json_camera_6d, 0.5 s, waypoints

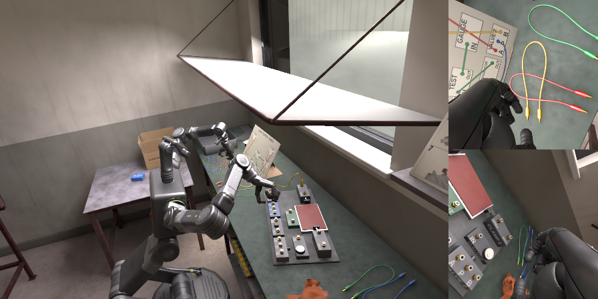R 198 238 1225, 17 99 0, 98 -17 5, 14, tips 17 27 106, 17 67 108, 6 44 74, -10 40 66, -22 39 59. L 2 59 1874, -32 69 65, -91 -41 -2, 14, tips 17 -27 106, 17 -67 108, 7 -44 74, -10 -40 66, -21 -39 60. Base. Camera 1025, -13 -90 -42
{"right": {"position": [0.198, 0.238, 1.225], "rotation": [-0.053, 0.012, 0.999, 0.984, -0.171, 0.054], "gripper": 0.014, "thumb": [0.017, 0.027, 0.106], "index": [0.017, 0.067, 0.108], "middle": [0.006, 0.044, 0.074], "ring": [-0.010, 0.040, 0.066], "little": [-0.022, 0.039, 0.059]}, "left": {"position": [0.002, 0.059, 1.874], "rotation": [-0.256, 0.595, -0.762, -0.911, -0.412, -0.016], "gripper": 0.014, "thumb": [0.017, -0.027, 0.106], "index": [0.017, -0.067, 0.108], "middle": [0.007, -0.044, 0.074], "ring": [-0.010, -0.040, 0.066], "little": [-0.021, -0.039, 0.060]}, "base": [0.000, 0.000, 0.000]}

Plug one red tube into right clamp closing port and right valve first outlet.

{"right": {"position": [0.198, 0.238, 1.225], "rotation": [-0.054, 0.011, 0.998, 0.984, -0.170, 0.055], "gripper": 0.014, "thumb": [0.017, 0.026, 0.106], "index": [0.017, 0.067, 0.108], "middle": [0.006, 0.044, 0.075], "ring": [-0.010, 0.041, 0.066], "little": [-0.021, 0.040, 0.059]}, "left": {"position": [-0.013, 0.109, 1.905], "rotation": [-0.696, 0.165, -0.699, -0.629, -0.610, 0.482], "gripper": 0.014, "thumb": [0.017, -0.026, 0.107], "index": [0.018, -0.067, 0.108], "middle": [0.007, -0.044, 0.074], "ring": [-0.010, -0.040, 0.067], "little": [-0.021, -0.039, 0.060]}, "base": [0.000, 0.000, 0.000]}
